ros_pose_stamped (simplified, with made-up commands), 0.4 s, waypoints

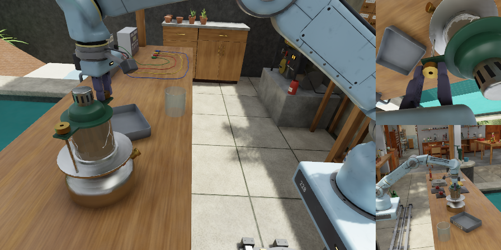R 709 -116 233, 0 0 -100, 19 98 0, 23. Base. Camera 504 343 460, -1 -84 -55, -100 -2 5
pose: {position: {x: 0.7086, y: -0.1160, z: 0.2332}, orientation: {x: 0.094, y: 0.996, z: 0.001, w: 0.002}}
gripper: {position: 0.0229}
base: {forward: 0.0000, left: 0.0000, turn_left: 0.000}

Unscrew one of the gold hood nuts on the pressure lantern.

pose: {position: {x: 0.7000, y: -0.1208, z: 0.2323}, orientation: {x: -0.342, y: 0.940, z: -0.004, w: 0.001}}
gripper: {position: 0.0141}
base: {forward: 0.0000, left: -0.0001, turn_left: 0.000}
